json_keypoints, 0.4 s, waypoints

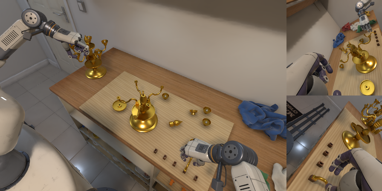R 430 -299 953, 5 0 -100, 0 100 0, 26, tips 15 27 124, 24 67 125, 6 68 125, -10 40 66, -21 39 60. L 458 300 1195, 13 -27 -96, -43 85 -30, 25, tips 17 -19 106, 17 -74 107, 6 -44 74, -10 -40 66, -21 -39 60. Base. Camera 131 -288 1603, 54 40 -74, 59 -81 -1
{"right": {"points": [423.4, -299.1, 1072.4, 429.7, -321.9, 952.6, 429.6, -276.2, 952.6], "thumb": [15.4, 26.7, 124.4], "index": [23.7, 67.4, 125.5], "middle": [6.2, 67.5, 125.2], "ring": [-9.7, 40.4, 65.6], "little": [-21.3, 39.3, 59.8]}, "left": {"points": [442.5, 332.1, 1309.8, 448.4, 319.4, 1188.5, 467.9, 281.1, 1201.8], "thumb": [16.6, -18.9, 106.4], "index": [16.7, -74.2, 107.4], "middle": [6.2, -43.6, 73.9], "ring": [-9.8, -40.2, 66.0], "little": [-21.4, -38.7, 59.6]}, "base": [0.0, 0.0, 0.000]}

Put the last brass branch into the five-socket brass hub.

{"right": {"points": [417.2, -299.3, 1040.2, 423.6, -315.9, 920.4, 423.7, -283.3, 920.3], "thumb": [15.5, 32.9, 124.4], "index": [23.7, 59.7, 125.5], "middle": [6.2, 59.9, 125.3], "ring": [-9.8, 40.4, 65.2], "little": [-21.1, 39.3, 59.9]}, "left": {"points": [442.4, 331.8, 1309.7, 448.4, 319.1, 1188.4, 467.9, 280.8, 1201.7], "thumb": [16.6, -19.0, 106.3], "middle": [6.2, -43.5, 73.3], "ring": [-9.8, -40.3, 65.5], "little": [-20.9, -38.8, 59.0]}, "base": [0.0, 0.1, 0.000]}
